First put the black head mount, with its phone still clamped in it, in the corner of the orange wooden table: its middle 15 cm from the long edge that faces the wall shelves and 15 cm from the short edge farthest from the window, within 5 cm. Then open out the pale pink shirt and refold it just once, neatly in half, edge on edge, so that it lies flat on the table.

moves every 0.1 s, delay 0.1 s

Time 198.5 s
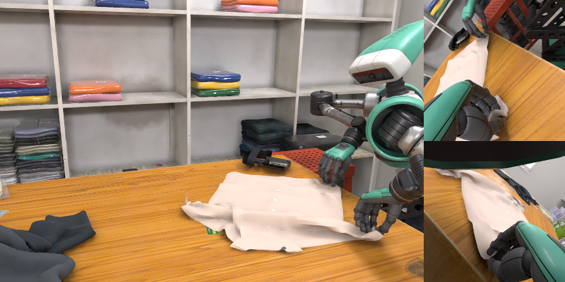C516 R600612539481597485423476440020t515531624i521567626m503564626r487565622l472569610e615565646 L601612459487599497524500403024t516471624i521431625m504434625r487433622l472432610e680593467

Rt500496500i500503499m501507500 Lt500503500m500497500r500496500
Ri500498500m501503500
Ri500496501
hold
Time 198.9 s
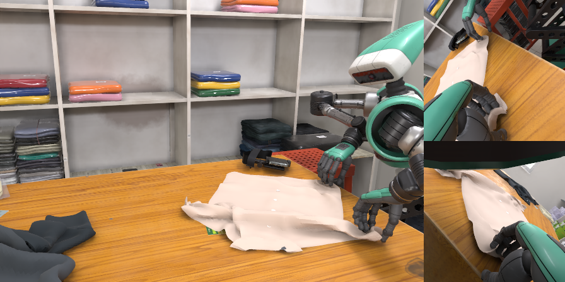C516 R600612539481597485423476440036t515522624i521573625m504571625r488571622l472574609e615565646 L601612459487599497524500403035t515478624i521428625m504428625r487429622l473426609e680593467

R501494500500501499500i500498500 L500490500
R502484501501501498500i500498500 L500472500500498500500
R501473501503502497500 L494460501500495500500e494485487
R498467501503503496500 L484460504500491500500e491483484
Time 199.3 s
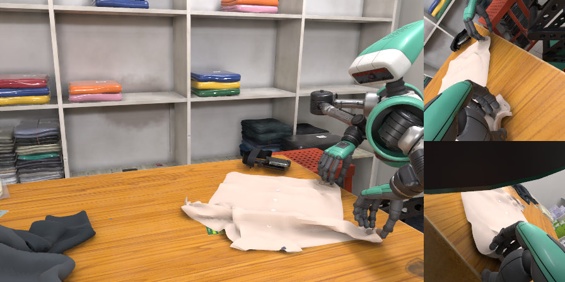C516 R601608540482597486422478441034t515522624i521570625m504571625r488572622l472574609e614562646 L601606459487599497526500403035t515478624i521428625m504428625r487428622l473426609e679590464

R490467502502504496500i500501500 L472468507500487500500
R479474504500506496500 L461478509500483500500
R470479506499508496500 L454484510500481501500
R467483506498509496500 L452487511499481501500
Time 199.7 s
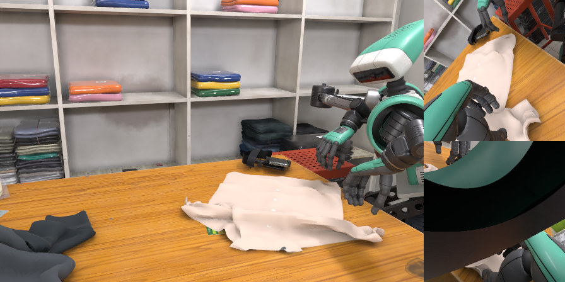C516 R595597541487599489417483446034t515522624i521571626m504571625r488572622l472574609e615557646 L589594462488599494544500410035t515478624i521428625m504428625r487428622l473426609e671584457

R466484506498509496500e501494502 L453488511499481500500e470497483
R466485506498509497500 L454487511500480500500e466496484
R465486506498509497500 L453487511500480501500e467492485
R465487506497508497500 L453487511500480501500e463494487
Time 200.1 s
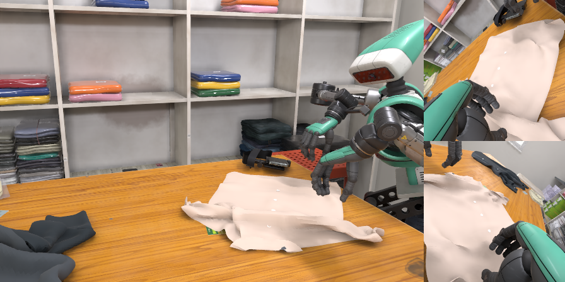C516 R582590544491599488410487458034t515522624i521571626m504571625r488572622l472574609e615555646 L570589467491599491567500426035t515478624i521428625m504428625r487428622l473426609e658581450

R465489507497509497500 L452488511499480501500e461492488
R464491508498509497500 L452489511499480501500
R464494509498509497500 L453492511499480501500
R464496509497509497500 L452494512499480502500e458489496
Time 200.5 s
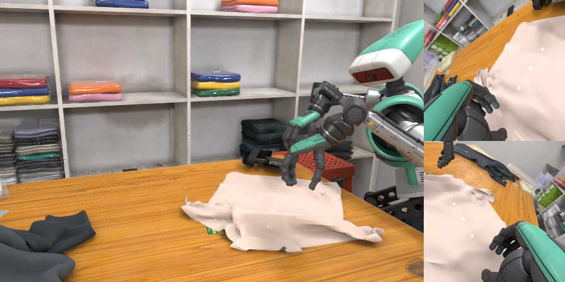C516 R567586547494599485405490469034t515522624i521571626m504571625r488572622l472574609e614555644 L551584471493599488585499447035t515478624i521428625m504428625r487428622l473426609e642576446

R464498510497508498500 L450497513499480502500
R464500510497508499500 L448499514499480503500
R465504511497508499500 L447503514499481503500
R465506511497509500500 L446505515498481503500
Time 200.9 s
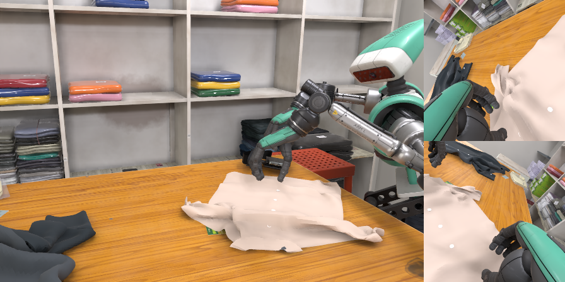C516 R553586551496598482402492481034t515522624i521571626m504571625r488572622l472574609e613556642 L531583477495599487596501472035t515478624i521428625m504429625r487428622l473426609e624569446

R465507511498508500500e497502493 L446507515498480503500
R466509511498508499500e497495492 L446508515498480503500
R466508512497508499500e498487493 L446508515498480503500
R466507512497508500500e499486491 L446508516498480503500
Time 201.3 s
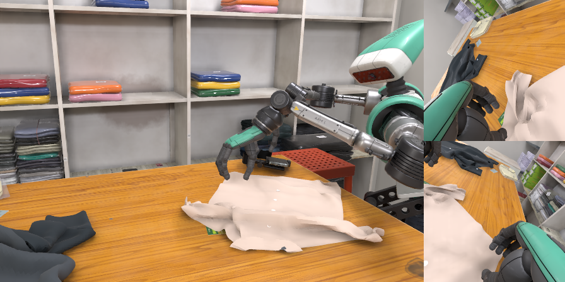C516 R539589556495598479401493492034t515522624i521571626m504571625r488572622l472574609e612555639 L509586484497599484600503498035t515478624i521428625m504429625r487428622l473426609e604561453

R466507511497508500500e498494488 L446508515498480504500
R468507511497508500500e497502487 L446508515498481504500e453477537
R473508509498507499500 L452508513498483503500
R478506508499505500500 L461504510498486503500
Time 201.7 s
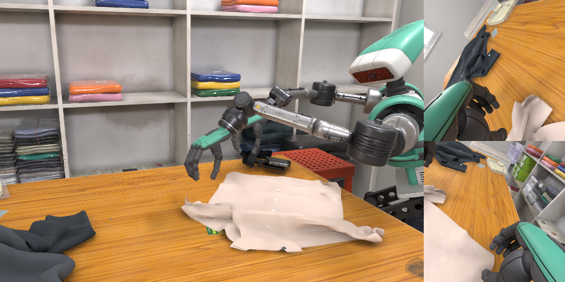C516 R525592560493597475400494504034t515522624i521571626m504571625r488572622l472574609e611554634 L488590491498598482597506525035t515478624i521428625m504429625r487428622l473426609e585552467

R487503504499503500500 L475504506499490502500
hold
L498500499
R501499500
